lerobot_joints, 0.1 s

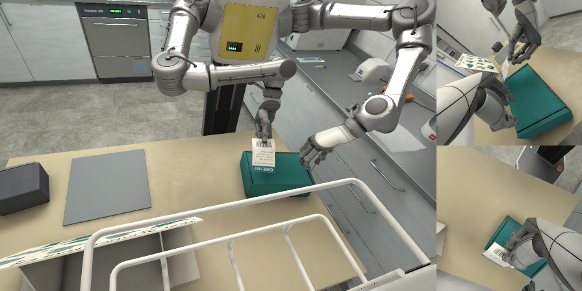R joints 75 27 -64 107 -130 101 91, 582 6 170, 92 -7 -38, -38 3 -92, 0, tips 17 43 134, 25 55 135, 6 56 135, -11 51 132. L joints 102 56 -129 87 -7 36 81, 656 154 155, 7 0 -100, -3 100 -1, 30, tips 15 -27 135, 25 -73 136, 6 -74 136, -12 -74 132. Torso joints 806. Base. Camera 1089 -269 686, -68 16 -72, 11 99 12
{"right_j1.pos": 74.8, "right_j2.pos": 27.3, "right_j3.pos": -64.2, "right_j4.pos": 107.2, "right_j5.pos": -130.4, "right_j6.pos": 100.8, "right_j7.pos": 90.6, "right_grip.pos": 0, "right_thumb_x.pos": 17.4, "right_thumb_y.pos": 43.4, "right_thumb_z.pos": 133.8, "right_index_x.pos": 24.9, "right_index_y.pos": 55.5, "right_index_z.pos": 135.3, "right_middle_x.pos": 6.2, "right_middle_y.pos": 56.3, "right_middle_z.pos": 135.2, "right_ring_x.pos": -11.0, "right_ring_y.pos": 51.1, "right_ring_z.pos": 131.6, "left_j1.pos": 102.0, "left_j2.pos": 55.5, "left_j3.pos": -129.1, "left_j4.pos": 86.8, "left_j5.pos": -6.7, "left_j6.pos": 35.9, "left_j7.pos": 81.1, "left_grip.pos": 29, "left_thumb_x.pos": 14.7, "left_thumb_y.pos": -27.3, "left_thumb_z.pos": 134.8, "left_index_x.pos": 25.1, "left_index_y.pos": -73.4, "left_index_z.pos": 135.6, "left_middle_x.pos": 6.1, "left_middle_y.pos": -73.5, "left_middle_z.pos": 135.7, "left_ring_x.pos": -11.8, "left_ring_y.pos": -73.8, "left_ring_z.pos": 131.8, "t1.pos": 806.0, "forward.pos": 0.0, "left.pos": 0.0, "turn_left.pos": 0.0}

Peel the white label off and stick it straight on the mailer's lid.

{"right_j1.pos": 74.8, "right_j2.pos": 20.8, "right_j3.pos": -66.2, "right_j4.pos": 101.2, "right_j5.pos": -133.5, "right_j6.pos": 99.3, "right_j7.pos": 91.1, "right_grip.pos": 0, "right_thumb_x.pos": 15.4, "right_thumb_y.pos": 52.7, "right_thumb_z.pos": 130.1, "right_index_x.pos": 23.3, "right_index_y.pos": 49.8, "right_index_z.pos": 132.5, "right_middle_x.pos": 6.7, "right_middle_y.pos": 53.3, "right_middle_z.pos": 134.1, "right_ring_x.pos": -11.0, "right_ring_y.pos": 51.5, "right_ring_z.pos": 131.6, "left_j1.pos": 102.0, "left_j2.pos": 55.5, "left_j3.pos": -129.1, "left_j4.pos": 86.8, "left_j5.pos": -6.7, "left_j6.pos": 35.9, "left_j7.pos": 81.1, "left_grip.pos": 29, "left_thumb_x.pos": 14.5, "left_thumb_y.pos": -27.3, "left_thumb_z.pos": 134.8, "left_index_x.pos": 25.1, "left_index_y.pos": -73.4, "left_index_z.pos": 135.6, "left_middle_x.pos": 6.1, "left_middle_y.pos": -73.6, "left_middle_z.pos": 135.7, "left_ring_x.pos": -11.8, "left_ring_y.pos": -73.9, "left_ring_z.pos": 131.8, "t1.pos": 805.9, "forward.pos": 0.0, "left.pos": 0.0, "turn_left.pos": 0.0}
